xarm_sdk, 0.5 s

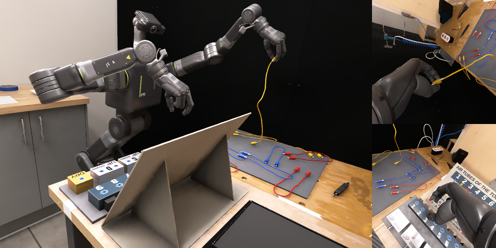R 431 -274 1086, -4 25 -97, 98 18 0, 34, tips 15 22 124, 23 71 125, 6 71 125, -10 40 67, -21 39 60. L 658 197 1292, 19 50 -85, -93 38 1, 9, tips 15 -34 124, 24 -57 126, 6 -58 125, -10 -42 56, -22 -42 51. Base. Camera 809 -953 1292, -43 85 -32, 88 47 8
right.set_servo_cartesian([430.6, -273.6, 1085.6, 180.0, -15.0, 100.2])
right.set_gripper_position(299)
right.move_thumb(15.1, 22.3, 124.0)
right.move_index(23.4, 70.9, 125.1)
right.move_middle(6.5, 71.4, 124.8)
right.move_ring(-9.7, 39.9, 66.5)
right.move_little(-20.8, 39.2, 59.6)
left.set_servo_cartesian([658.4, 196.9, 1292.0, 179.5, 32.2, -112.4])
left.set_gripper_position(79)
left.move_thumb(14.9, -33.8, 124.0)
left.move_index(24.3, -57.2, 125.7)
left.move_middle(6.4, -58.1, 125.2)
left.move_ring(-10.0, -42.5, 56.2)
left.move_little(-21.8, -41.9, 51.1)
base.move(0.0, 0.0, 0.0)

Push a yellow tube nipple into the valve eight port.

right.set_servo_cartesian([430.8, -273.7, 1085.5, 179.9, -14.9, 100.2])
right.set_gripper_position(303)
right.move_thumb(15.2, 22.0, 124.0)
right.move_index(23.3, 71.1, 125.1)
right.move_middle(6.5, 71.6, 124.9)
right.move_ring(-9.8, 40.1, 66.1)
right.move_little(-20.5, 39.2, 59.7)
left.set_servo_cartesian([641.0, 191.5, 1346.7, 179.7, 32.3, -112.3])
left.set_gripper_position(0)
left.move_thumb(16.3, -46.0, 120.0)
left.move_index(22.4, -50.3, 122.9)
left.move_middle(6.0, -52.6, 123.0)
left.move_ring(-10.5, -42.0, 56.7)
left.move_little(-21.1, -41.1, 51.6)
